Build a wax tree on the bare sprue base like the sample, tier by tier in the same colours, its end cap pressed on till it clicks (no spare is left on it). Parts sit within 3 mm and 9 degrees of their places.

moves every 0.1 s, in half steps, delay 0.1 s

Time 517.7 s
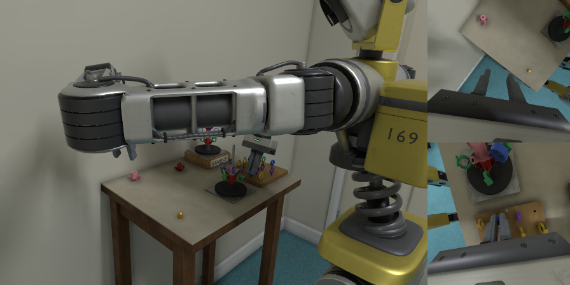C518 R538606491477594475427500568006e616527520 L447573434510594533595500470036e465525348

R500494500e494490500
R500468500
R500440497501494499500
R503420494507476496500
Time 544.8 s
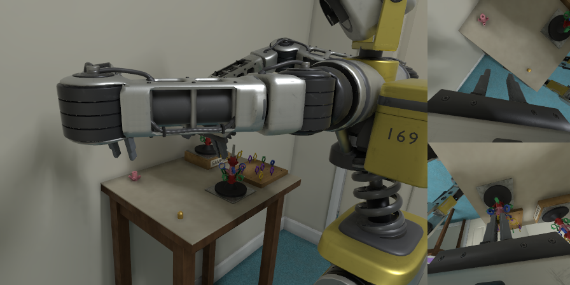C518 R513582463529590532426500568007e553507483 L447573434510594533595500470036e464522348

R501502501
hold
hold
R501502501
R503504503
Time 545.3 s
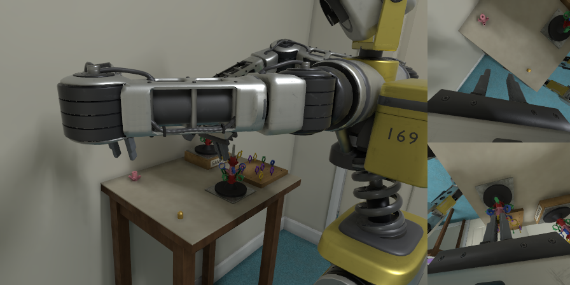C518 R513583464529591531426500568007e553508484 L447573434510594533595500470036e464522348

R506508503
R507510504
R507510507
R506508509
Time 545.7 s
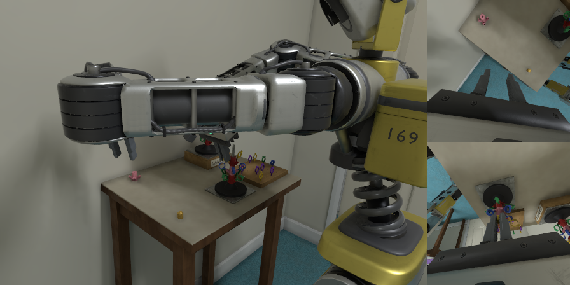C518 R514584464529591531426500567007e554508485 L447573434510594533595500470036e464522348

R504506504
hold
R500500500
hold
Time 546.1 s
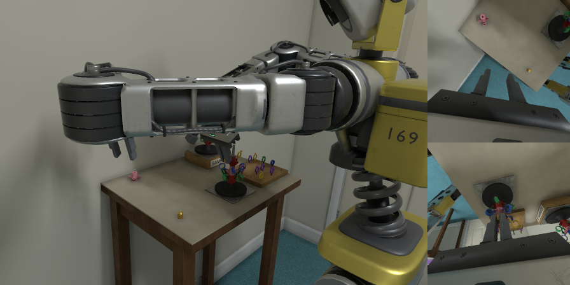C518 R515585465529591531426500567007e554509486 L447573434510594533595500470036e464522348

R500500500500500500517
hold
hold
R496484496
